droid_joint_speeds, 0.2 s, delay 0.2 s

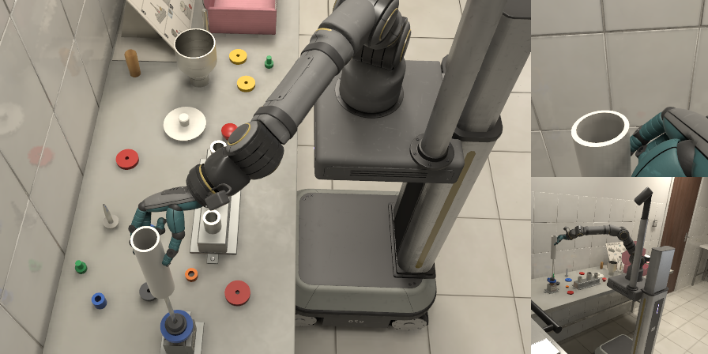R joints -70 31 -13 68 141 -40 -60, 432 521 385, 25 69 -68, 94 -34 -1, 23, tips 11 13 105, 12 60 105, 5 38 52. Torso joints 576. Base. Camera 245 921 1214, 3 -54 -84, -100 -4 0

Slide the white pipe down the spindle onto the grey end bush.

[-0.18, 0.25, -0.23, 0.30, -0.41, 0.37, 0.70, 0.90, 0.000, 0.000, 0.000, 0.000, 0.000, 0.000, 0.000, 0.000, 0.000, 0.000, 0.000, 0.000, 0.00]
